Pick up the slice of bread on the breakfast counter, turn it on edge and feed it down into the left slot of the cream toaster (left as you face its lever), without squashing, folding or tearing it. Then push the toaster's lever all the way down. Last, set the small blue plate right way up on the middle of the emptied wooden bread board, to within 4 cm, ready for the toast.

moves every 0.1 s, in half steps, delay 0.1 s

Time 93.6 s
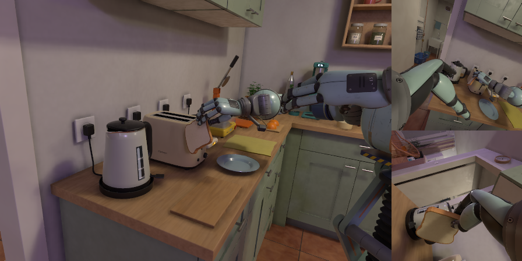C517 R506551461424561520445453431005t515534624i521553625m504556625r487549621e600544540 L562520374498556583599513493096t515512623i521394624m504394625r487393622e626563300

R460436578529486480500
R462442579527486479500
R465448581527488479500
R467454582529486480500
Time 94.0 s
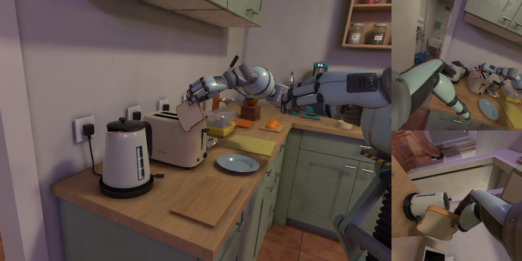C517 R498539476430567525446474420005t516534624i521553625m504556625r487549621e600538540 L562521374498556583599513493096t515512623i521394624m504394625r487393622e626563300

R472466575525486483500
R479474565522490486500
R484480550518494490500
R492488532511496494500
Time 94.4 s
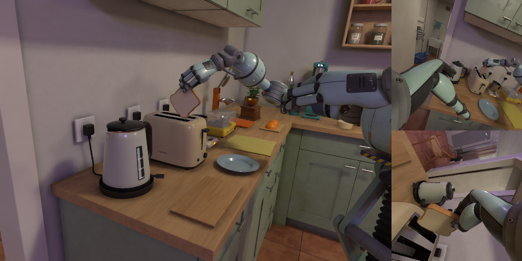C517 R492532493437571532452497412005t516534624i521553625m504556625r487549621e596536537 L562521374498556583599513493096t515512623i521394624m504394625r487393622e626563300

R497494516506498496500
hold
R504498502
hold
